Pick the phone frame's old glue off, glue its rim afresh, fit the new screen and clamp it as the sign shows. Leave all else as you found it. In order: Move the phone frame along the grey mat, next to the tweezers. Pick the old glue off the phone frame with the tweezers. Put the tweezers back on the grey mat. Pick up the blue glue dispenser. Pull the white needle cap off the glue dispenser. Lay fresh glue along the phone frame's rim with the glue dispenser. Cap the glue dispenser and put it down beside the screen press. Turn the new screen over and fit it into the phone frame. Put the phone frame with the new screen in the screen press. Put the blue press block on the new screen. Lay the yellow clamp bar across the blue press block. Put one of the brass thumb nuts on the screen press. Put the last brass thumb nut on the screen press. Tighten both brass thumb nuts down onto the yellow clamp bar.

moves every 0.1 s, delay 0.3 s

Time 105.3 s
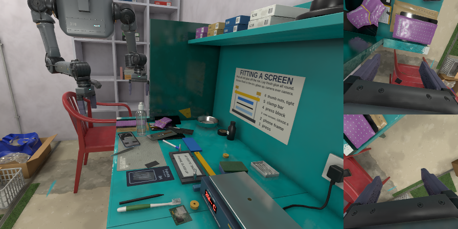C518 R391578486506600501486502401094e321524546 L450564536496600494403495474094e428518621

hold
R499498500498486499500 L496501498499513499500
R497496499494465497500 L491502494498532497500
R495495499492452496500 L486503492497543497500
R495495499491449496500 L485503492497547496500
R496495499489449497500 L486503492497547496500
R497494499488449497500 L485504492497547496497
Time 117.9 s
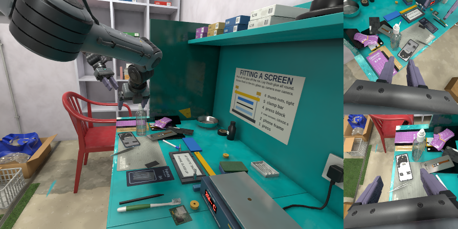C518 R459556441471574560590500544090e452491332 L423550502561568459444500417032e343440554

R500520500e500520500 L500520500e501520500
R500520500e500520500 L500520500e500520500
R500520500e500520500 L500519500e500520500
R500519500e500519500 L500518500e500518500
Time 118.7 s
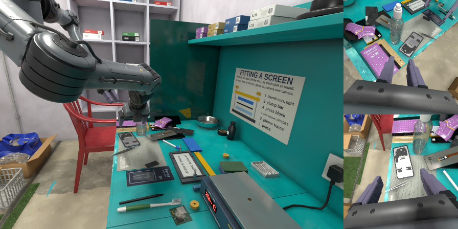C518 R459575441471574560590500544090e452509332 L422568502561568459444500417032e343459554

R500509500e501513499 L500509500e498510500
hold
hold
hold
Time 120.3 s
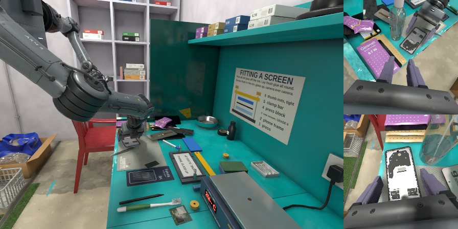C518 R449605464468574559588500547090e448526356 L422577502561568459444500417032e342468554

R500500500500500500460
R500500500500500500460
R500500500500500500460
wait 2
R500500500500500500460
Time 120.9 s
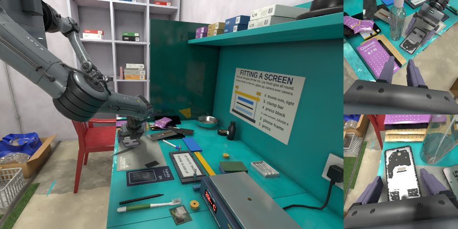C518 R449605463469574559588500547090e448526357 L422577502561568459444500417032e342468554

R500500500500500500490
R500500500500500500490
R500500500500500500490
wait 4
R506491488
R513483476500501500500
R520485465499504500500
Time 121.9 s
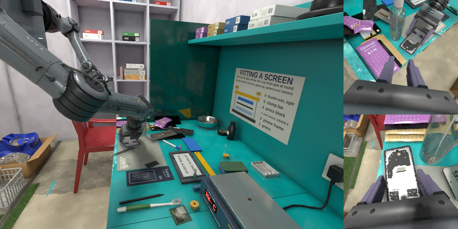C518 R449605463469574559588500547077e448526357 L423577502561568459444500417032e342468554

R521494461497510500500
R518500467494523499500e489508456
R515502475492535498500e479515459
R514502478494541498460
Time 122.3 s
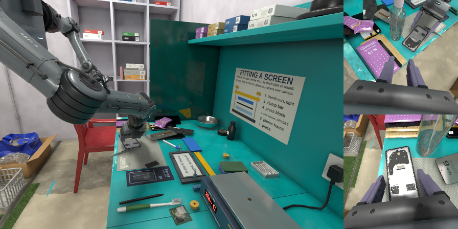C518 R454600454471575559590500544077e450524347 L423577502561568459444500417032e342468554

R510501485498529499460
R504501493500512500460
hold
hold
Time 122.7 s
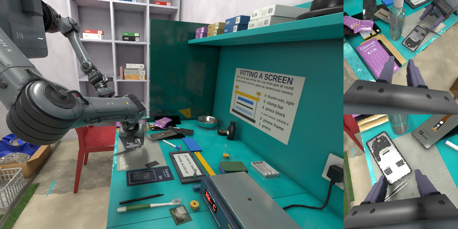C518 R461600441500581559600501499067e442529329 L422577502561568459444500417032e342468554

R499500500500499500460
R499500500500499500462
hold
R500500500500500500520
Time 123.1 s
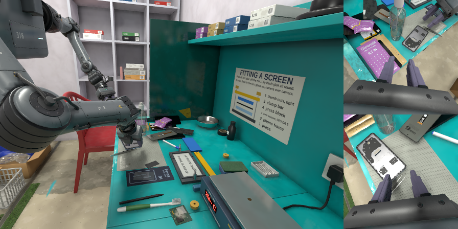C518 R463600440507581558599501488039e440530326 L423577502561568459444500417032e342468554

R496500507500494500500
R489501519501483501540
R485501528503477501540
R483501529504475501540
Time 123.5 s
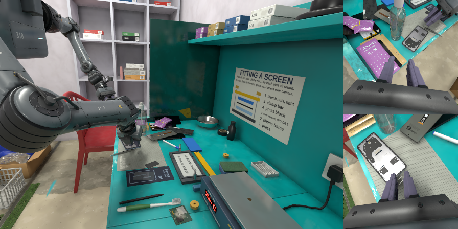C518 R462600440506581558599501489012e440530327 L423577502561568459444500417032e342468554

R482502527504475501540
R484502526505476501540
R488505521505482501540
R493511512503490501540
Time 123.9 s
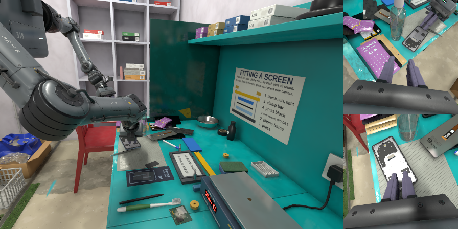C518 R457601450487579560598501519021e445528338 L423577502561568459444500417032e342468554

R496512504501496500540
R499506501500499500540
R498505499499500501529
R498506500
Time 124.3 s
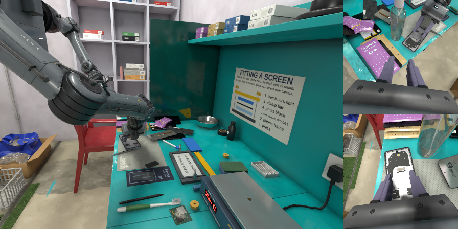C518 R452604459470574559589500545049e448526352 L423577502561568459444500417032e342468554

hold
hold
hold
hold
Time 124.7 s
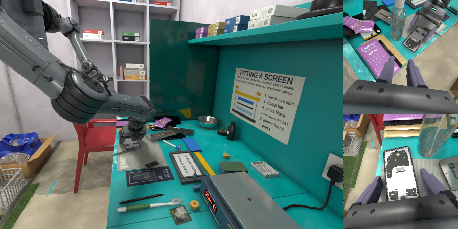C518 R452605459469574559589501546091e448526353 L423577502561568459444500417032e342468554

hold
R500500500500500500460
R500500500500500499460
R500500500500500499460
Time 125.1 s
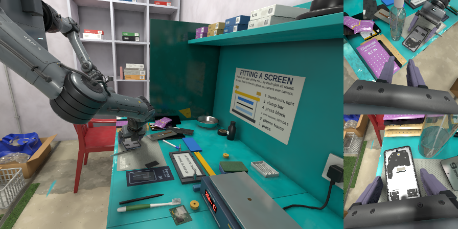C518 R451605459469574559589501546091e448526353 L423577502561568459444500417032e342468554

R500500499500500500500
R500500500500500501460
R500500500500500500490
R500500500500500500490
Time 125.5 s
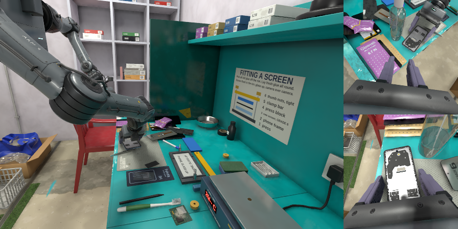C518 R451605459470575559589500546077e448526353 L423577502561568459444500417032e342468554

R500500500500500500490
hold
hold
hold
hold
